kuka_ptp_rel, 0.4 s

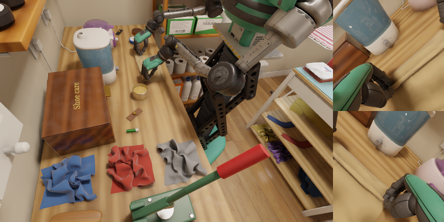R joints -20 32 3 106 35 -48 -7, 380 -323 25, 0 0 -100, 98 19 0, 0, tips 16 46 122, 21 57 126, 4 55 125, -13 50 122, -27 53 109. L joints 33 9 -82 88 -3 -76 79, 366 -101 29, 1 0 -100, -100 9 -1, 0, tips 15 -46 121, 21 -58 126, 4 -54 124, -13 -51 122, -28 -53 109. Torso joints 440. Base. Camera 492 596 614, -21 -59 -78, -97 22 10

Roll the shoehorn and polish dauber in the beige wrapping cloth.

R: PTP_REL {A1 -0.21, A2 -0.04, A3 0.02, A4 0.00, A5 -0.02, A6 0.21, A7 -0.06}
L: PTP_REL {A1 -0.24, A2 -0.01, A3 -0.14, A4 -0.01, A5 -0.29, A6 0.03, A7 0.20}
L: GRIP(0.5)
